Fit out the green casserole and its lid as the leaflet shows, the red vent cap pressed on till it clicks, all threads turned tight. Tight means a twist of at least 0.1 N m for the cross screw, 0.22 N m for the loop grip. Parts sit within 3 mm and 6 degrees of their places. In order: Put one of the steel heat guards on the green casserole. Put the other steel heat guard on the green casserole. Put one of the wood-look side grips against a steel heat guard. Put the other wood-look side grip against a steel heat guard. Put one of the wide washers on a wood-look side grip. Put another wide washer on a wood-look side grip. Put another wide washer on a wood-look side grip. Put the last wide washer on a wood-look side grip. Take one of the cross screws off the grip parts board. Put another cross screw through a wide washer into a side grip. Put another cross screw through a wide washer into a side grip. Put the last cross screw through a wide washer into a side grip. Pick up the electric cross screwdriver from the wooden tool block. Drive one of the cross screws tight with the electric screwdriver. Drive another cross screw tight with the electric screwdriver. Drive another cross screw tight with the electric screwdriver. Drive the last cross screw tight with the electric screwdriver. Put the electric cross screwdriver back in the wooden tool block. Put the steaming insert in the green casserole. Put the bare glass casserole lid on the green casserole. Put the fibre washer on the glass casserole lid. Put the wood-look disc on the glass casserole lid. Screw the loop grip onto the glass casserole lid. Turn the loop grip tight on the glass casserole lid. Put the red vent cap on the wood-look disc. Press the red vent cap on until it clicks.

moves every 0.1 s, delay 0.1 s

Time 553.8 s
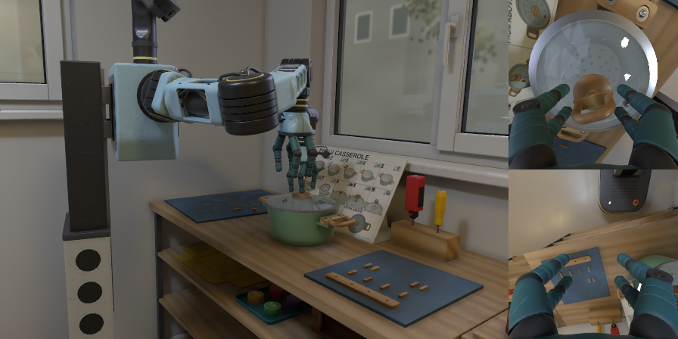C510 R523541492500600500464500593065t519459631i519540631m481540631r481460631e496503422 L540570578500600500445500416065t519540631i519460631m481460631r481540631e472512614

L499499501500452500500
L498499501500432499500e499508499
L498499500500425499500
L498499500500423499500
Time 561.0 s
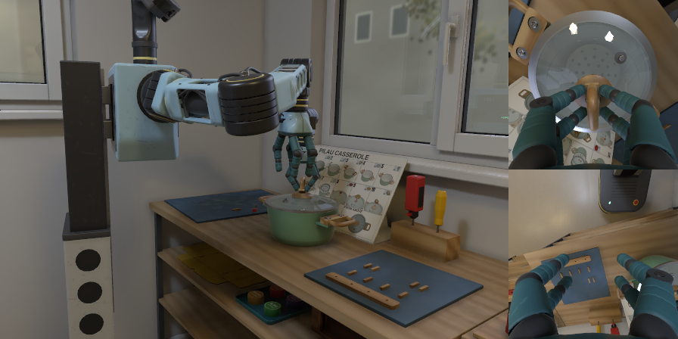C510 R523541492500600500464500593065t519459631i519540631m481540631r481460631e496503422 L540570578500600500405500531019t519516629i519481630m481483629r481518630e473510614

Lt500522502i500474501m500475501r500522501
Li500481501m500480501r500518501
Lt500509500
Li500498500
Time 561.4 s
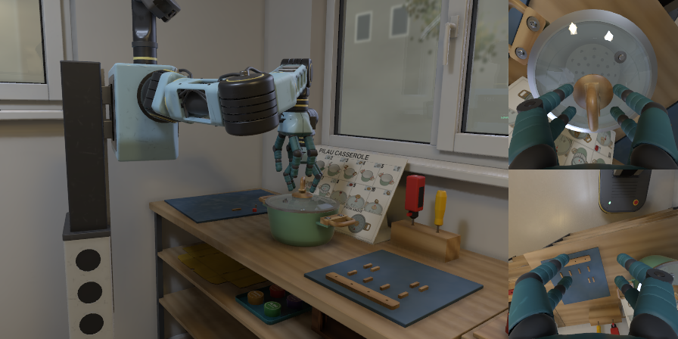C510 R523541492500600500464500593065t519459631i519540631m481540631r481460631e496503422 L540570578499600500405499531061t519538631i519460631m481462631r481538631e473510614

hold
Lt500501500
L499499501500496499500
L498499501500476499500
L498498501500452500500e501504498
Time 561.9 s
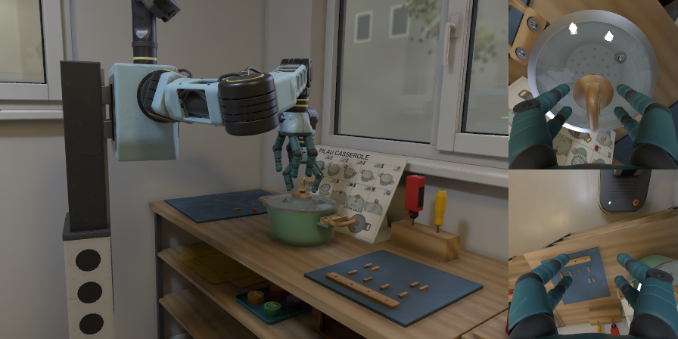C510 R523541492500600500464500593065t519459631i519540631m481540631r481460631e496503422 L540570578500600500404500529064t519540631i519460631m481460631r481540631e472510614

L498499500500434500500
L499499500500425500500
L499499500500423500500
L499499501500422500500
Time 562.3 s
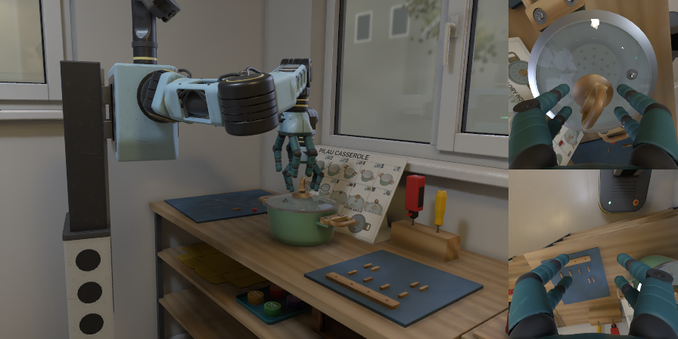C510 R523541492500600500464500593065t519459631i519540631m481540631r481460631e496503422 L540570578500600500408500461064t519540631i519460631m481460631r481540631e472511614

L498499501500422500500
L498500501500422500500
L498500500500422500500e499507498
L498500500500422500500
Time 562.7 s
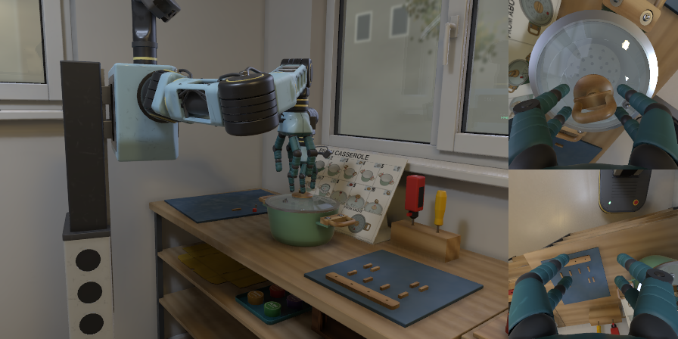C510 R523541492500600500464500593065t519459631i519540631m481540631r481460631e496503422 L540570578499600500470500405064t519540631i519460631m481460631r481540631e472513614

L498499500501422500500
L498499501501422500500
L499499501501422500500
L499499501500422499500
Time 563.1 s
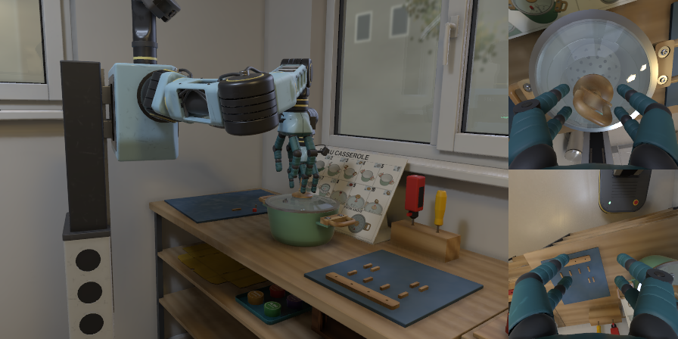C510 R523541492500600500464500593065t519459631i519540631m481540631r481460631e496503422 L540570578499600500553500415064t519540631i519460631m481460631r481540631e472514613

L499499501500422499500
L498500500500422500500
L498500500500422500500
L498500500500421500500e500509495
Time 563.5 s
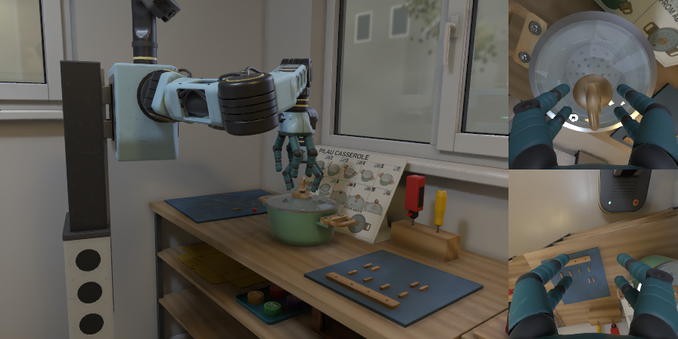C510 R523541492500600500464500593065t519459631i519540631m481540631r481460631e496503422 L540570578500600500599500486064t519540631i519460631m481460631r481540631e472516613

L499500501500421500500
L499499501500422500500
L498500501500422500500
L498499500500422500500
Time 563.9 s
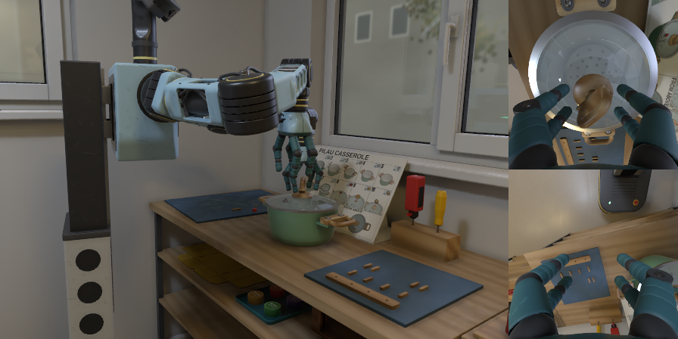C510 R523541492500600500464500593065t519459631i519540631m481540631r481460631e496503422 L540570578500600500574500567064t519540631i519460631m481460631r481540631e471518612

L498500500500422500500
L498499500500422500500
L499499501500422500500
L499499501500424500500
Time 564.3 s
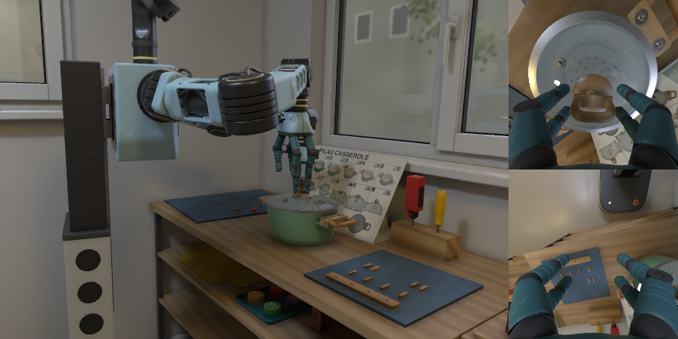C510 R523541492500600500464500593065t519459631i519540631m481540631r481460631e496503422 L540570578500600500497500600064t519540631i519460631m481460631r481540631e471520611

L499500501500434500500
L498500500500448500500t500494500i500506500m500506500r500494500
L498500500500467499500t500488500i500512500m500513500r500488500
Lt500488500i500512500r500488500
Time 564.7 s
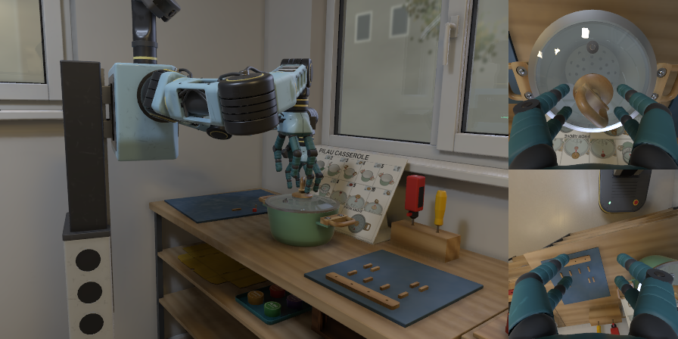C510 R523541492500600500464500593065t519459631i519540631m481540631r481460631e496503422 L540570578500600501433499574060t519538631i519462631m481462631r481538631e471522610

Lt500488500i500512500m500512500r500488500
L499499501t500488500i500512500m500511500r500488500
Lt500489500i500505500m500511500r500492500
Lt499500500i500504499m500502500r500497499
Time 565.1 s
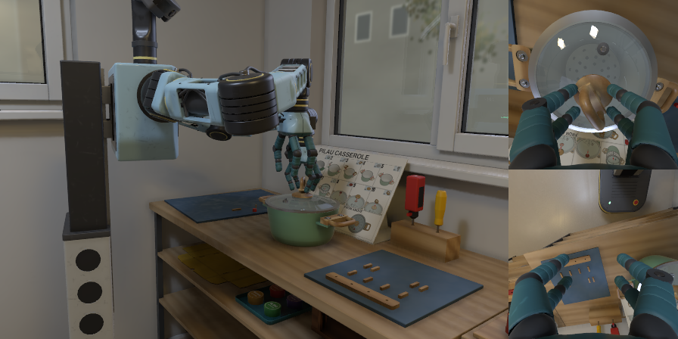C510 R523541492500600500464500593065t519459631i519540631m481540631r481460631e496503422 L540570578500600501426500567032t519522631i519474631m481476631r481525631e471522610

Lt500497498i500511496m500509497r500489496
Lt500491495i500523491m500518492r500478491
Lt500484493i500529488m500526488r500471488
Li500523489m500520490r500477489
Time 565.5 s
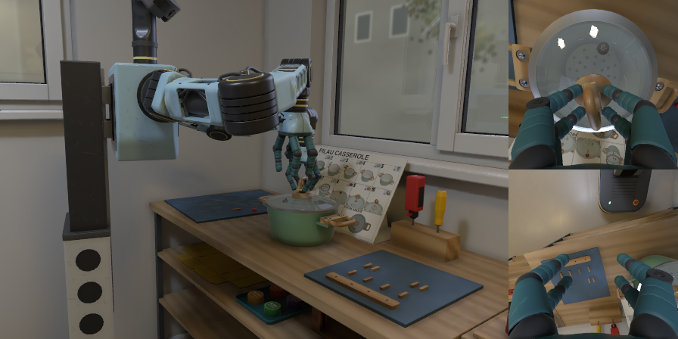C510 R523541492500600500464500593065t519459631i519540631m481540631r481460631e496503422 L540570578500600500426500568016t519516628i519484628m481485628r481517629e471522610

Lt500485495i500524489m500524489r500474488
L498499501499504500500m500523489
L498499501500524500500
L498500501500547500500t500486494m500524488
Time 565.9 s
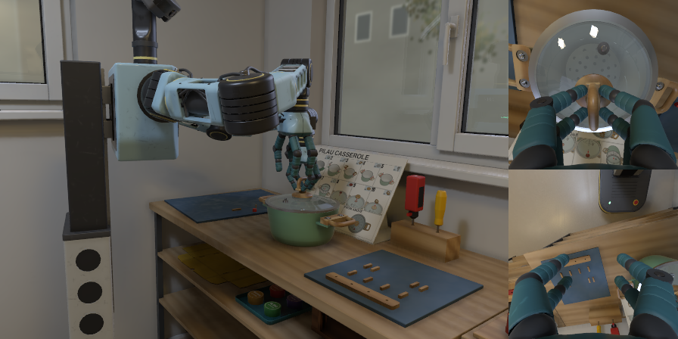C510 R523541492500600500464500593065t519459631i519540631m481540631r481460631e496503422 L540570578500600500428500569014t519514628i519484629m481486628r481516629e471522611

L498500501500566500500i500525488
L498501501500574500500e502496501
L498500501500577500500
L498500501500578500500
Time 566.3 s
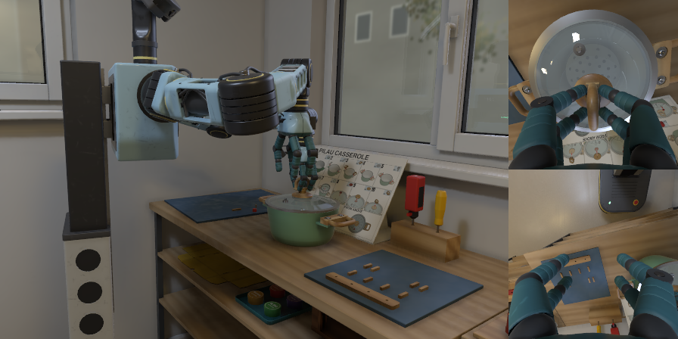C510 R523541491500600500464500593065t519459631i519540631m481540631r481460631e496503422 L540570578500600500488500599014t519514628i519484629m481486628r481516629e471521612

L498500501500578500500
L498500501500578500500
L498500501500578500500
L498500501500575500500
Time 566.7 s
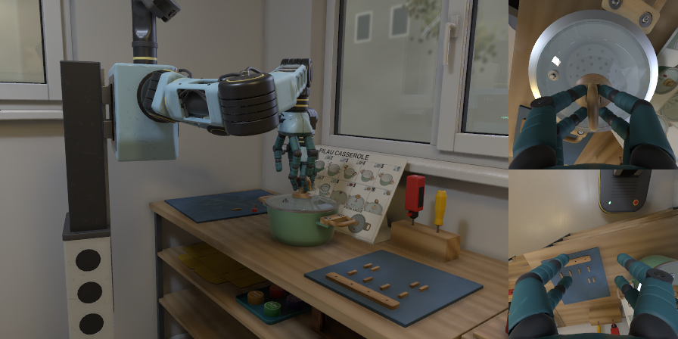C510 R523541492500600500464500593065t519459631i519540631m481540631r481460631e496503422 L540570578500600500568500573014t519514628i519484629m481486628r481516629e471518613

L498500501500555500500
hold
hold
hold
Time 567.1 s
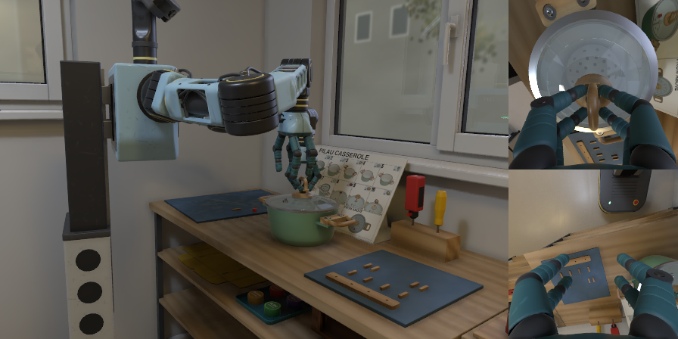C510 R523541491500600500464500593065t519459631i519540631m481540631r481460631e496503422 L540570578500600500597500524014t519514628i519484629m481486628r481516629e472517613

hold
hold
L498500501500524500500
L498500501500549500500
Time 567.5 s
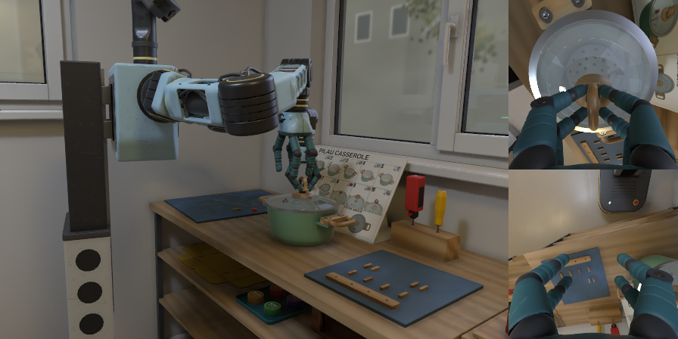C510 R523541491500600500464500593065t519459631i519540631m481540631r481460631e496503422 L540570578500600500598500519014t519514628i519484629m481486628r481516629e472517613

L498500501500569500500
L498500501500576500500
L498500501500578499500
L498500501500578499500
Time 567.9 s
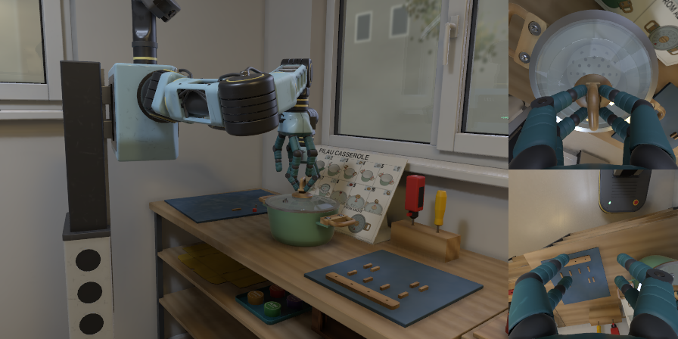C510 R523541491500600500464500593065t519459631i519540631m481540631r481460631e496503422 L540570578500600500583500445014t519514629i519484629m481486628r481516629e472515613

L499500501500579500500
L499500501500579500500
L499500501500579500500
L499500501499578500500
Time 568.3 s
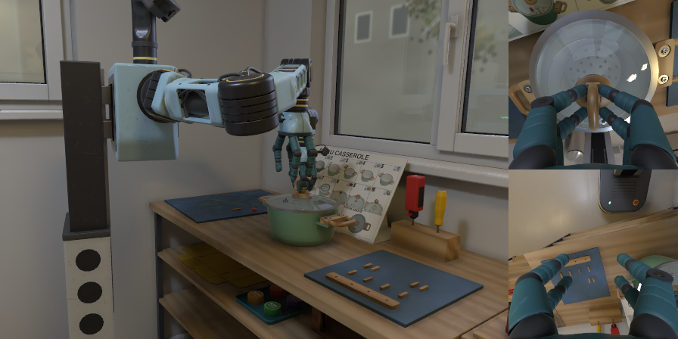C510 R523541492500600500464500593065t519459631i519540631m481540631r481460631e496503422 L540570578500600500511500401014t519515629i519484629m481486628r481516629e472513614

L498500501499578500500
L498500501500578500500
L498500500500579500500
L498500500500579500500
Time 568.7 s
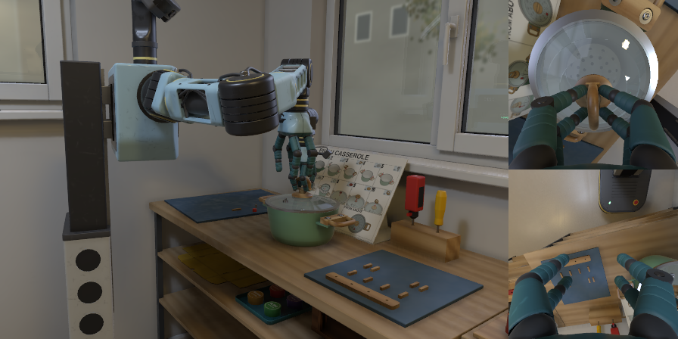C510 R523541492500600500464500593065t519459631i519540631m481540631r481460631e496503422 L540570578500600500432500427014t519514628i519484629m481486628r481516629e472511614

L498500500500578500500
L498500500499576500500
L498500501500566500500
L498500501500553500500t500490496i500520491m500518492r500480491
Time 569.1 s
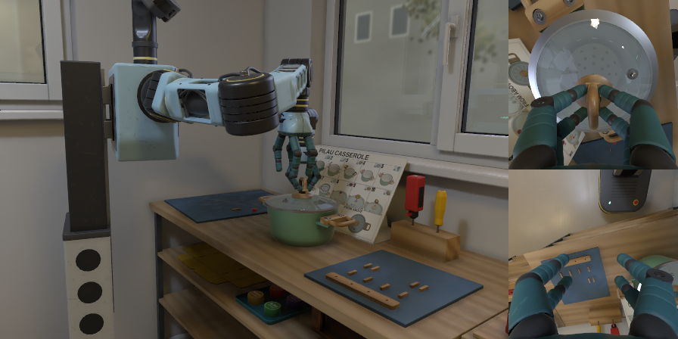C510 R523541492500600500464500593065t519459631i519540631m481540631r481460631e496503422 L540570578500600500400500502014t519514628i519484629m481486629r481516629e472510614

L498500501500533500500t500497499i500507498m500506498r500493498
L498500501500517500500t500501500i500499500m500499500r500501500
Lt500503500i500497500m500497500r500503500
Lt500505500i500496500m500496500r500505500
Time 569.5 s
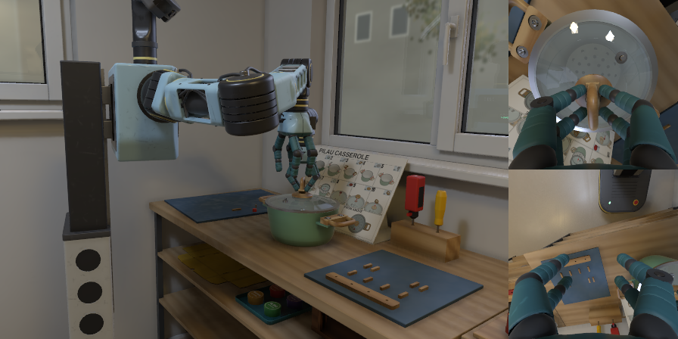C510 R523541492500600500464500593065t519459631i519540631m481540631r481460631e496503422 L540570578500600500405500531018t519516629i519482630m481484629r481518630e472510614

Lt500520502i500482501m500481501r500519501
L499500500t500522502i500474500m500476501r500522501
Li500480501m500480502
Lt500509501i500490501
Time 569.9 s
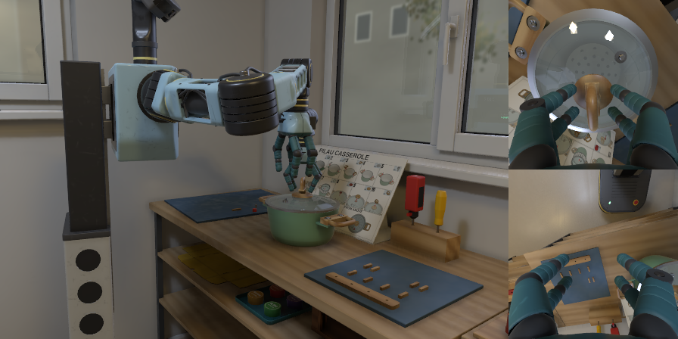C510 R523541492500600500464500593065t519459631i519540631m481540631r481460631e496503422 L540570578500600500405500531059t519537631i519462631m481464631r481536631e473510614

Lr500504500
Lt500502500
hold
L498499501500496500500e500506498
L498499501500476500500e500505498
